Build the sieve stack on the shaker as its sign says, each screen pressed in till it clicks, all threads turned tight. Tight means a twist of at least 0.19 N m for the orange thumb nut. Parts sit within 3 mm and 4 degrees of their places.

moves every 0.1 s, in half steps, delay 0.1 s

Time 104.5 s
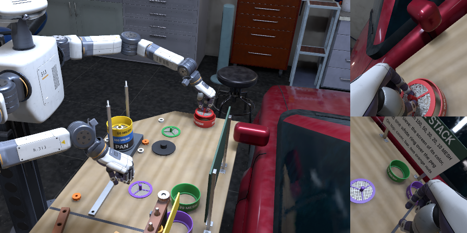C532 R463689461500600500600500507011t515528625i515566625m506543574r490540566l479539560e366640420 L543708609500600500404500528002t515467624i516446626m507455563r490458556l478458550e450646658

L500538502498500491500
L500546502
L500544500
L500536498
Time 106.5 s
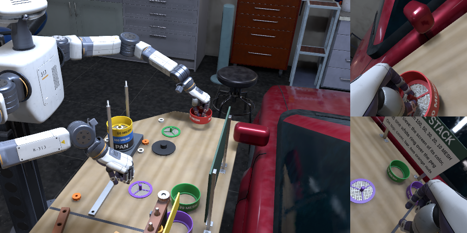C532 R463689461500600500600500507011t515528625i515566625m506543574r490540566l479539560e366640420 L537710601505600498403505522002t514467624i516446626m507455563r490457556l478458550e449648661

L435448434502488502500
L434446434500488502500
L430448433500490502500
L430450433502492502500e514474480
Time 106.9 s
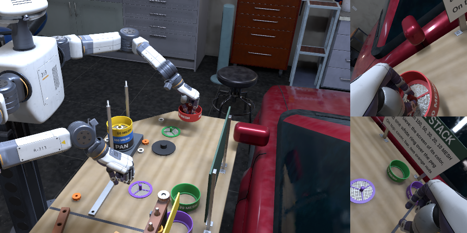C532 R463689461500600500600500507011t515528625i515566625m506543574r490540566l479539560e366640420 L522699588505600499401505513002t514467624i516446626m507455563r490457556l478458550e449642661

L428454433501494504500e516472472
L425456434499494504500e516474471
L423462438500494502500e514476468
Re500506500 L419462437
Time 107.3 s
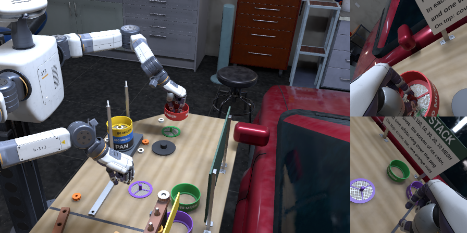C532 R463689461500600500600500507011t515528625i515566625m506543574r490540566l479539560e366639420 L506689574503600499400503508002t514467624i516446626m507455563r490457556l478458550e452637656

L416468441502498502500
L414468442
L408478447501500504500
L405482453
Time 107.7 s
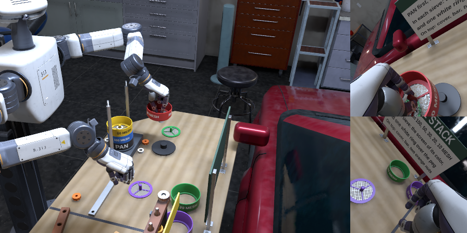C532 R463689461500600500600500507011t515528625i515566625m506543574r490540566l479539560e366640420 L488682561503600500400503507002t514467624i516446626m507455563r490457556l478458550e455632648

L402490458
L401496466500502502500e512488458
L401502474499504504500
L407506484502504502500
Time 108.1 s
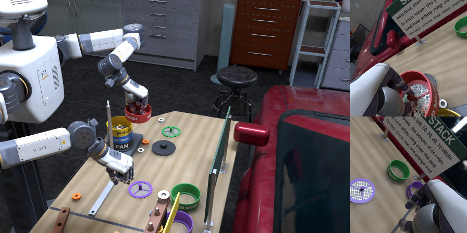C532 R463689461500600500600500507011t515528625i515566625m506543574r490540566l479539560e366640420 L467680553502600499400502508002t514467624i516446626m507455563r490457556l478458550e458630638

L420510492502504502500
L440508496e505498473
L459506500500502502500e501484484
L479504502e499484494
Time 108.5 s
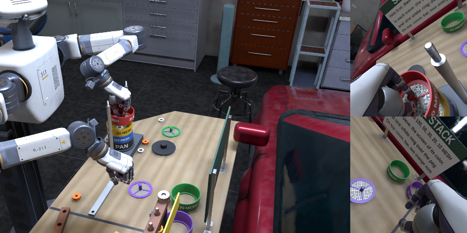C532 R463689461500600500600500507011t515528625i515566625m506543574r490540566l479539560e366640420 L451682551501600500400501510002t514467624i516446626m507455563r490457556l478458550e460629630

hold
hold
Lt502488497
hold
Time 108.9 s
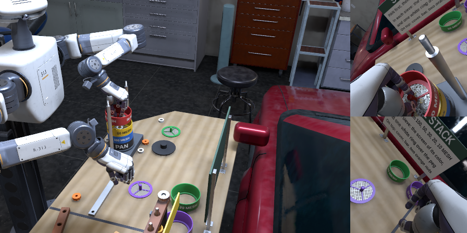C532 R463689461500600500600500507011t515528625i515566625m506543574r490540566l479539560e366640420 L449683552500600500401500510002t514467624i516446626m507455563r490457556l478458550e460627630

hold
L500510500499500494500
L500518500496500487500
L498520500
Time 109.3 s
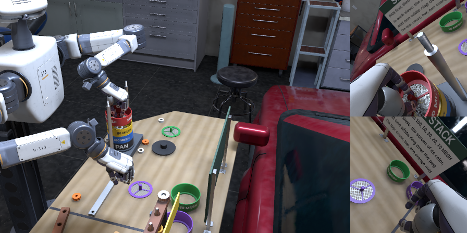C532 R463689461500600500600500507011t515528625i515566625m506543574r490540566l479539560e366640420 L450684552503600499401503510002t514467624i516446626m507455563r490457556l478458550e460628629

L498518500499500496500
L500516500
L502512500
hold
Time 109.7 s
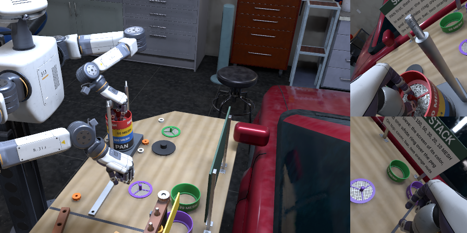C532 R463689461500600500600500507011t515528625i515566625m506543574r490540566l479539560e366640420 L449688552507600498401507510002t514467624i516446626m507455563r490457556l478458550e460630628

hold
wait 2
Lt501494499i501507498
L500498500t499500500i500501500
Lt500502500i500498500
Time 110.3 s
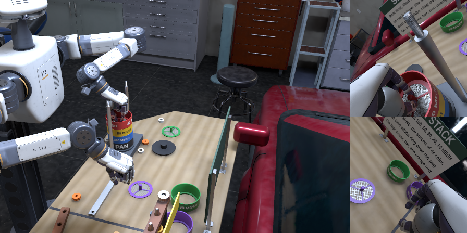C532 R463689461500600500600500507011t515528625i515566625m506543574r490540566l479539560e366640420 L450688552507600498401507510002t514467624i516445626m507455563r490457556l478458550e460631628

L500498500t500504500i499496500
Lt501510500i499486499m500500502r500501502l500501501
L500496500t501520499i499476498m500499504r500500504l501502505
L500480500t501513500i500481499m500500505r500501505l500502504e498484502
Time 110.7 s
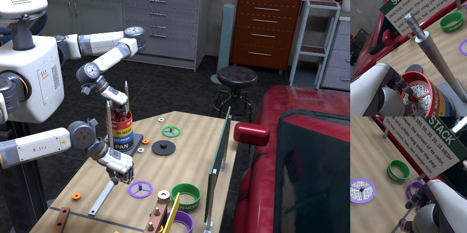C532 R463689461500600500600500507011t515528625i515566625m506543574r490540566l479539560e366640420 L450687552507600498401507510014t515475625i515437626m507455564r490457557l478459551e460630628

L502464500i500490500m500502507r500501503l501502504e495456507
L515452499m500502507r500503504l500501504e488440510
L533450498500498502500e486450520
L565460503r500501503l500499503e487476536
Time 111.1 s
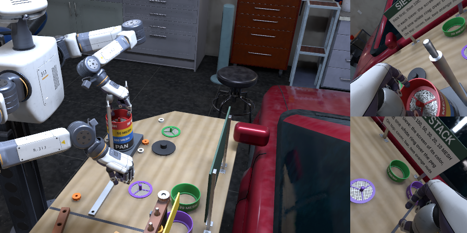C532 R463689461500600500600500507011t515528625i515566625m506543574r490540566l479539560e366640420 L452679552507600498401507510031t515485625i515422625m507457573r490460563l478461557e459623629

L593474512502496502500r500500502l501500502e489494547
L606488529r500500502e487506557
L599502544500498502500e487528567
L586516562500498502500
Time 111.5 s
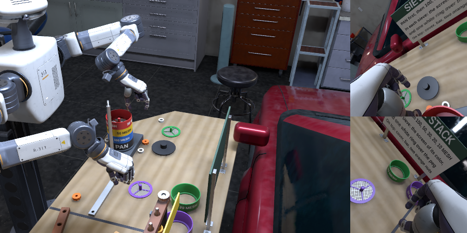C532 R464689461500600500600500507011t515528625i515566625m506543574r490540566l479539560e366640420 L471675555505600499400505508031t515485625i515422626m507457574r490460565l479461559e456620639

L573528575
L557540583500498500500
L544552588
L532558588500500502500
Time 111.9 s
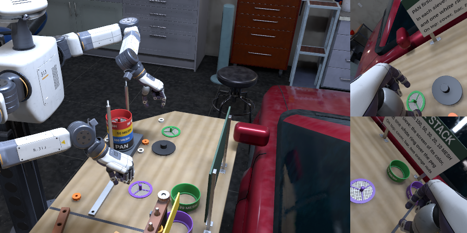C532 R463689461500600500600500507011t515528625i515566625m506543574r490540566l479539560e366640420 L486681571503600499400503506031t515485625i515422626m507457574r490460566l479461560e452628655

L521562588e453530572
Re500500500 L514568586502500502500e452528568
L510570584502502502500e451532562
L505574580e452532556
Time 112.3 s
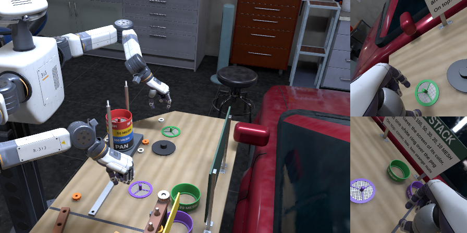C532 R463689461500600500600500507011t515528625i515566625m506543574r490540566l479539560e366640420 L490695590501600500400501507031t515485625i515422626m507457574r490460566l479461560e442635670

L501578576500502500500e452528548
L500570563500504500500
L500560551500504502500
L501548537
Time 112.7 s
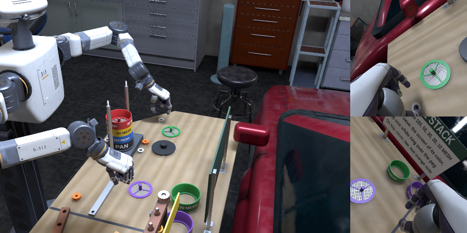C532 R463689461500600500600500507011t515528625i515566625m506543574r490540566l479539560e366640420 L491711605501600500400501510031t515485625i515422626m507457574r490460566l479461560e432641681

L499536526
L499518514
hold
L500500498502502500500
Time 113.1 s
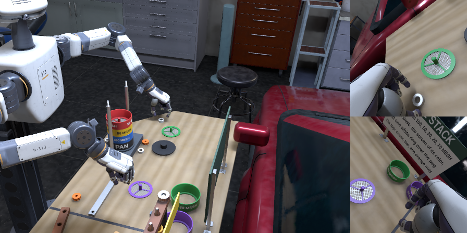C532 R463689461500600500600500507011t515528625i515566625m506543574r490540566l479539560e366640420 L491717610500600500400500510031t515485625i515422626m507457574r490460566l479461560e429644684

hold
L500500498500500500500
hold
L500502500t500495500i500505500
L500520500
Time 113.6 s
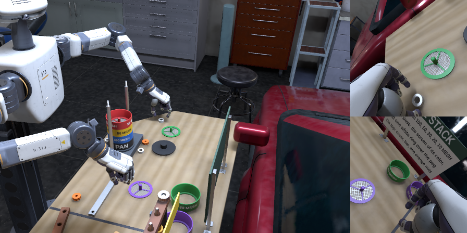C532 R463689461500600500600500507011t515528625i515566625m506543574r490540566l479539560e366640420 L491717610500600500401500511031t515485625i515422626m507457574r490460566l479461560e429644683

L500536500t500495500i500505500
L500536500t500495500i500506500
L502524502t500496500
L500512502t500495500i500506500
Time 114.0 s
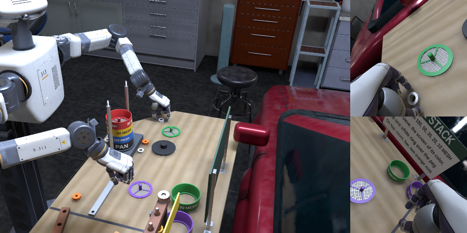C532 R463689461500600500600500507011t515528625i515566625m506543574r490540566l479539560e366640420 L491723610500600500401500511022t515479625i515428626m507457574r490460566l479461560e430646682

Lt500495500i500505500
Lt500495500i500506500
Lt499494500i500507500
Lt500494500i501507500
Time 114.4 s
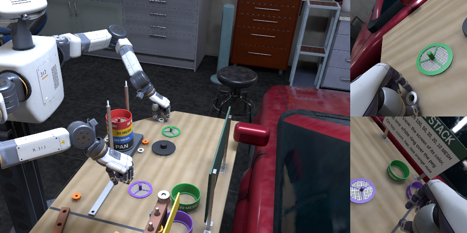C532 R463689461500600500600500507011t515528625i515566625m506543574r490540566l479539560e366639420 L491724610500600500401500511015t515475625i515432626m507457574r490460566l479461560e430647682

Lt500494499i501509499
Lt500497499i501507498
L498504502t500493498i501511497m500500499r500499499l500500499
L498490502t501489497i502515496m500500497r500500497l500500497
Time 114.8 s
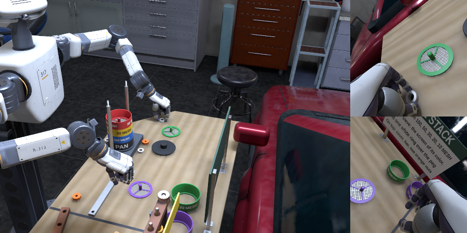C532 R463689461500600500600500507011t515528625i515566625m506543574r490540566l479539560e366640420 L491723610501600500401501511011t515471625i515435627m507457574r490460566l479461560e430647682

L498468500t501487496i502514496l501500497
L500442492m500500497r500500497e499470504
L500426482m500500497r500500497l501499497
L499418461t501488497m500500497
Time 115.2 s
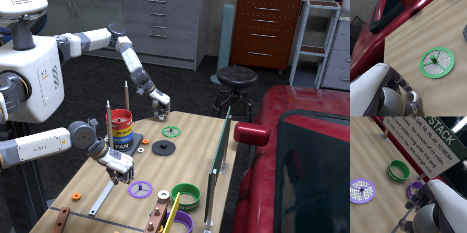C532 R463689461500600500600500507011t515528625i515566625m506543574r490540566l479539560e366640420 L491717610500600500401500510010t515471624i515437626m507456571r490460563l479461557e429644683

L499416445500498500500m500500497r500500497l500500498
L497420432m500500497r500499497l500500498
L495424422e551466449
L490430416i502512496m500500497r500499498l500499498e552462443
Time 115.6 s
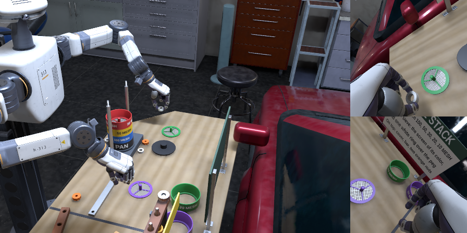C532 R463689461500600500600500507011t515528625i515566625m506543574r490540566l479539560e366640420 L490700599500600500400500509010t515472624i515437626m507456567r490460559l479460554e435638678

L486438414e551466437
L479444410e550468430
L473448409m499499498r499499499l500499499e547466426
L464454411
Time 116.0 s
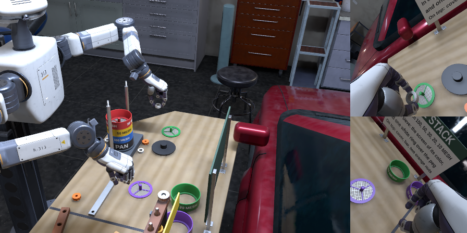C532 R463689461500600500600500507011t515528625i515566625m506543574r490540566l479539560e366640420 L487686580500600500400500510010t515472624i515437626m507456564r490459557l479460552e446630665

L454460413
L441470419t502487497r500498499
L429478427
L414490440e521478433
